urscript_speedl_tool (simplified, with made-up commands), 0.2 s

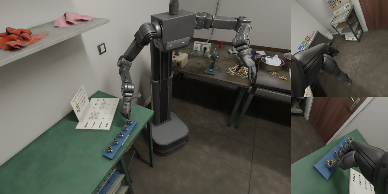R -163 790 747, 0 100 0, -25 0 -97, 0, tips 13 30 105, 14 46 106, 6 36 57, -8 35 51, -18 34 46. L 578 564 862, 0 100 0, -44 0 90, 81, tips 13 10 103, 18 -89 104, 3 -90 105, -11 -90 102, -24 -88 86. Base. Camera 880, -4 64 77, 100 6 0

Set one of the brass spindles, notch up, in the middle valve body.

right: speedl(in_tool([0.000, 0.000, -0.033, 0.00, 0.00, 0.00]), a=5)
right: rq_move(254)
right: set_thumb([0.000, 0.000, 0.000])
right: set_index([0.000, 0.000, 0.000])
right: set_middle([0.000, 0.000, 0.000])
right: set_ring([0.000, 0.000, 0.000])
right: set_little([0.000, 0.000, 0.000])
left: speedl(in_tool([0.000, 0.000, 0.000, 0.00, 0.00, 0.00]), a=5)
left: rq_move(0)
left: set_thumb([0.000, 0.000, 0.000])
left: set_index([0.000, 0.000, 0.000])
left: set_middle([0.000, 0.000, 0.000])
left: set_ring([0.000, 0.000, 0.000])
left: set_little([0.000, 0.000, 0.000])
set_base([0.000, 0.000, 0.00])
